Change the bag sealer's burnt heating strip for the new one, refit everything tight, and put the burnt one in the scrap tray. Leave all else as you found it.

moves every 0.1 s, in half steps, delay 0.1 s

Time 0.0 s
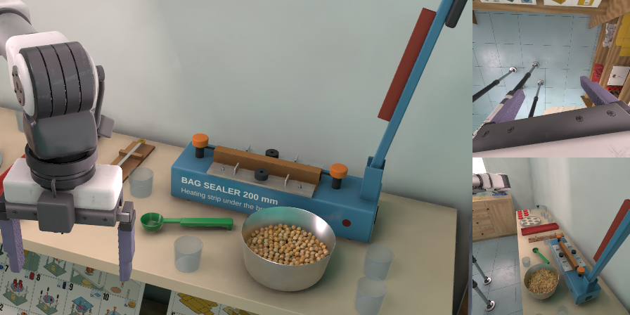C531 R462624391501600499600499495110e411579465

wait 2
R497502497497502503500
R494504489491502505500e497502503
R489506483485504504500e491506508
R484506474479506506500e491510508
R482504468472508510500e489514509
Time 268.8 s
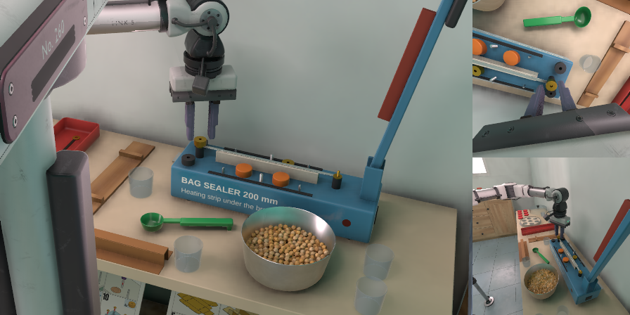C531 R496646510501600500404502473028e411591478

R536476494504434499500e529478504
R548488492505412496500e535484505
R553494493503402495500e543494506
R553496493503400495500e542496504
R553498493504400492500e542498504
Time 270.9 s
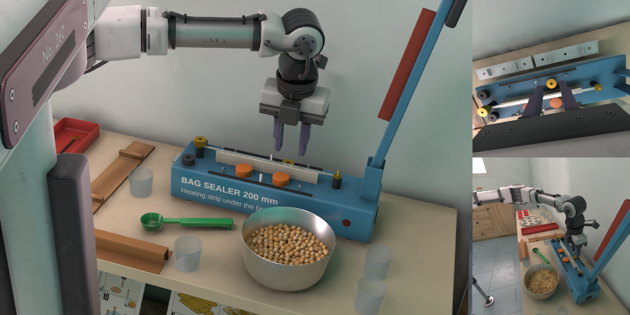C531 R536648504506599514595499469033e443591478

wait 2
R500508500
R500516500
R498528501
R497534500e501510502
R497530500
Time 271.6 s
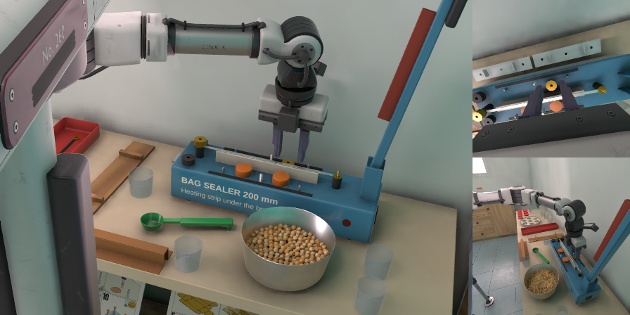C531 R535654504506599514595499469033e443593478

R500518500
R500510500
hold
hold
R500500500498500501467
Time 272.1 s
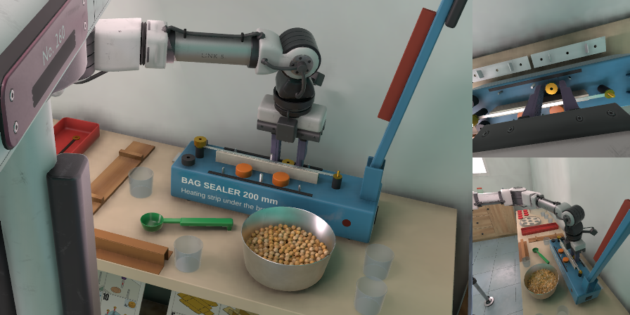C531 R535656504506599514595499469033e443595478

hold
hold
hold
hold
hold
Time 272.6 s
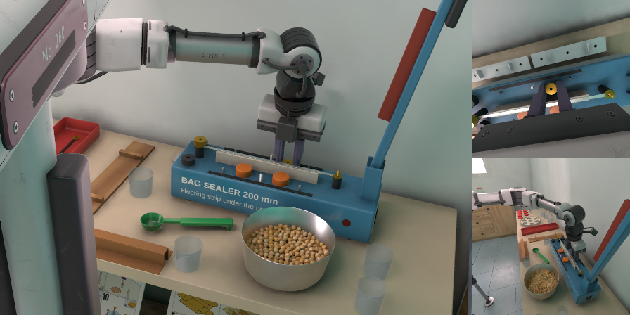C531 R535656504506599513595499469020e443595478

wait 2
R500496500
R500494500
R500492500
R500488500
R503480497500506500500
R509474495500518500500
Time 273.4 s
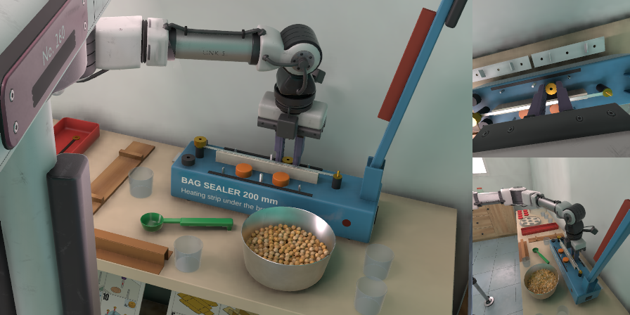C531 R535654504506599513595499469020e443593478

R521470488497542503500
R530470480495564504500e522484495
R537474475497580503500e525488495
R541476474497590503500e529492492
R543478473498592501500e532498492
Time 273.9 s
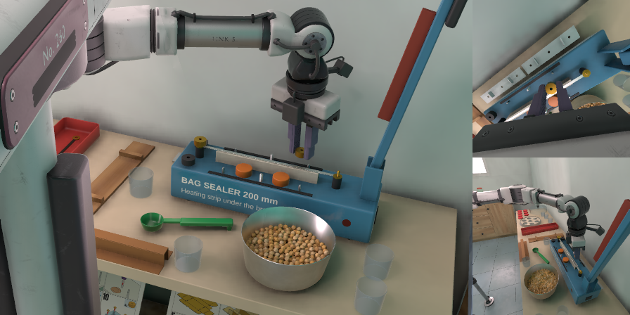C531 R543646499509599507565499424020e449590477

R543478473499592498500e529498492
R541476474499592496500e532494492
R538484474500588497500e532498489
R530496480502570496500
R523508487502550496500
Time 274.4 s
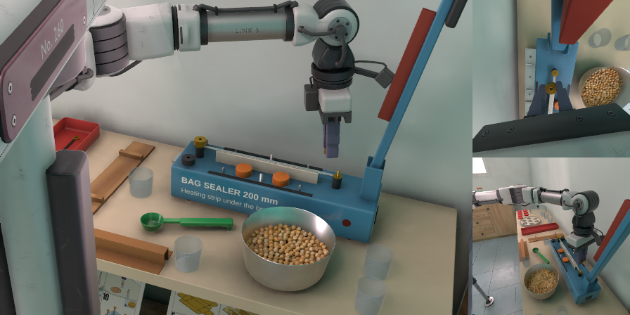C531 R554641492513599498487500401020e458590475

R512518493500528497500
R505522496
R502514499500502500500
R500506500
hold
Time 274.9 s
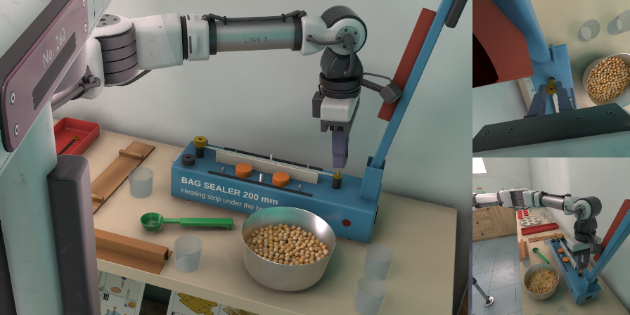C531 R556645490514599496469500405020e459593474

hold
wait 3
R500506500
R499512498
R500516497502502499500
R500516500
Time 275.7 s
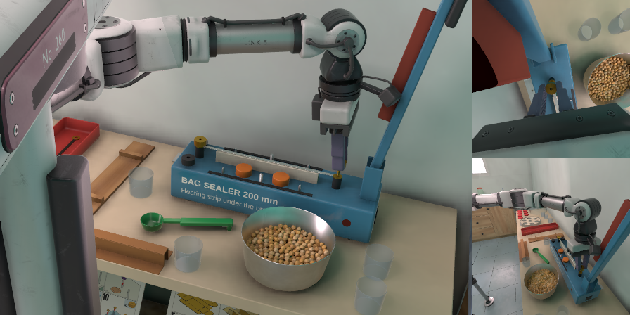C531 R556647490514599496469500405020e458594474

R500514500
R500514500
R500508500
hold
hold
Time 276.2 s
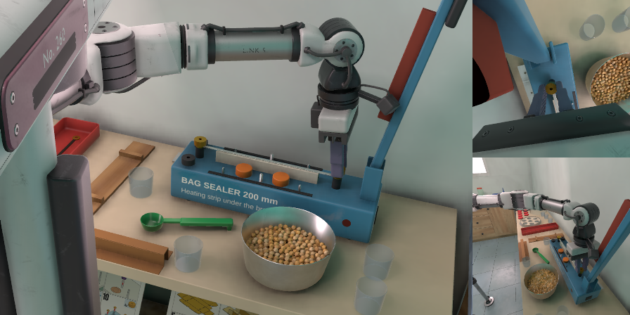C531 R556650490515599496469501405020e458596474

R499502498503520500500
R499502498504544499500e500498500
R499502498509570498500
R499502498515592496500e498498501
R500502500517600496500
